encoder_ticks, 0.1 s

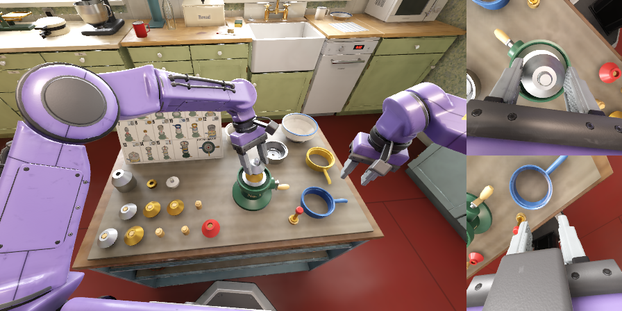R joints 156 64 33 119 83 101 -150, 422 -302 234, 0 0 -100, -36 -93 0, 40. L joints 126 0 42 75 15 -81 99, 478 -45 188, -33 -29 -90, -66 75 0, 57. Torso joints 659. Base. Camera 128 4 641, 65 4 -76, 6 -100 0
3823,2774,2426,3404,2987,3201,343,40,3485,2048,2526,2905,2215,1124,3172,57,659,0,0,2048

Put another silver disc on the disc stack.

3822,2774,2426,3405,2987,3201,344,40,3444,2042,2515,2910,2179,1178,3142,47,660,0,0,2048
